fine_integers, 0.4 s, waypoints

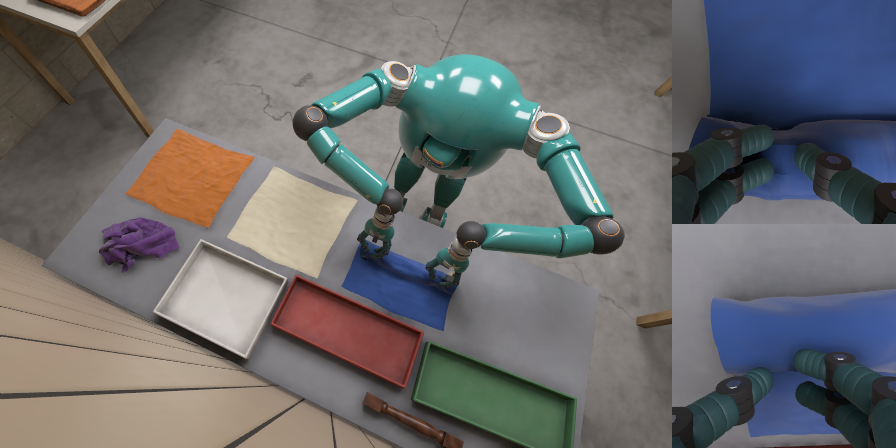R 507 -101 57, 26 0 -97, 0 100 0, 13, tips 0 -15 145, 12 14 147, -12 15 147. L 508 125 57, 25 0 -97, -2 -100 0, 12, tips 0 15 145, 12 -15 147, -12 -14 146. Base. Camera 922 -72 1116, -39 -15 -91, -40 92 2
50709,-10121,5740,29,28792,-8,1262,0,-1544,14527,1151,1398,14657,-1152,1458,14665,50841,12501,5661,31139,-234,3939,1223,0,1523,14532,1151,-1455,14665,-1151,-1365,14625,0,0,0

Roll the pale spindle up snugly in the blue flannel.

50892,-10040,5540,23,28811,-25,1307,0,-1518,14524,1152,1444,14638,-1151,1363,14600,51024,12581,5461,31127,-216,3907,1345,0,1552,14542,1151,-1407,14589,-1151,-1533,14723,20,38,2
